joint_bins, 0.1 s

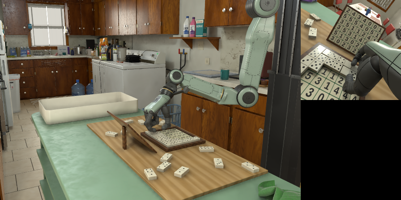R joints 12 1 110 25 -82 -24, 544 12 42, -6 16 -99, 95 30 -1, 17, tips 22 31 129, 23 80 131, 8 53 82, -13 49 74. Torso joints 722. Camera 816 1125 446, -20 -95 -22, -98 21 0

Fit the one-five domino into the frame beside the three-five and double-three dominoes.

128 128 128 128 128 128 37 128 128 128 128 128 128 128 128 130 128 128 128 128
